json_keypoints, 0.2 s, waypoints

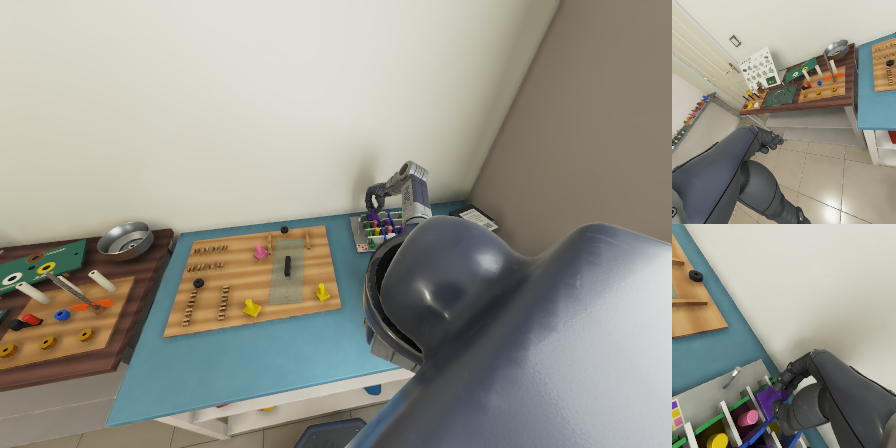R 401 -706 90, 1 1 -100, 97 -26 1, 8, tips 16 35 124, 24 59 125, 7 58 125, -10 43 56, -22 42 51. L 354 393 374, 0 0 -100, -100 0 0, 96, tips 15 12 123, 21 -106 124, 4 -106 125, -13 -107 122, -28 -104 102. Base. Head -52 44. Camera 83 -65 693, 44 -57 -70, -79 -62 0
{"right": {"points": [399.6, -708.0, 209.9, 387.6, -702.7, 89.8, 414.6, -710.0, 90.0], "thumb": [15.5, 35.4, 124.3], "index": [24.2, 58.5, 125.4], "middle": [6.6, 58.1, 125.1], "ring": [-9.9, 43.1, 55.7], "little": [-21.7, 41.6, 50.5]}, "left": {"points": [354.6, 393.3, 493.9, 296.3, 393.4, 374.1, 412.3, 393.2, 373.8], "thumb": [15.1, 12.1, 123.1], "index": [21.1, -105.7, 124.2], "middle": [4.0, -106.2, 125.3], "ring": [-12.5, -106.9, 121.6], "little": [-28.1, -104.4, 102.2]}, "base": [0.0, 0.0, 0.000], "head": [-0.906, 0.769]}

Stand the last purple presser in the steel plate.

{"right": {"points": [399.7, -707.5, 199.2, 391.5, -703.4, 79.1, 410.8, -708.6, 79.3], "thumb": [16.8, 45.5, 121.2], "index": [23.0, 53.2, 123.9], "middle": [6.3, 53.2, 123.0], "ring": [-10.0, 43.3, 55.6], "little": [-20.6, 39.8, 51.9]}, "left": {"points": [354.4, 394.0, 493.8, 296.2, 393.9, 373.9, 412.2, 393.8, 373.7]}, "base": [0.0, 0.1, 0.000]}
